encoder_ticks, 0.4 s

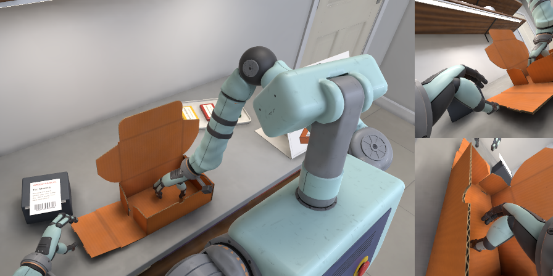R joints 122 19 -146 108 162 32 -41, 461 -27 815, 9 -7 -99, 63 78 0, 50, tips 12 8 104, 17 70 105, 3 70 105. L joints 7 34 8 93 131 -64 -40, 477 270 862, 29 -73 -62, -64 33 -69, 47, tips 13 -6 105, 18 -66 105, 3 -65 105. Torso joints 230. Base. Camera -118 450 1669, 54 -56 -63, -66 -75 10
3441,2263,384,3281,3892,2407,1584,50,12,8,104,17,70,105,3,70,105,2133,2433,2134,3111,3539,1318,1589,47,13,-6,105,18,-66,105,3,-65,105,230,0,0,2048

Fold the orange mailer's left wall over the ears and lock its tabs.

3429,2256,381,3270,3892,2403,1583,48,13,10,104,18,70,105,3,70,105,2082,2484,2118,3154,3470,1442,1764,27,13,-19,103,18,-54,103,3,-57,104,229,0,0,2048
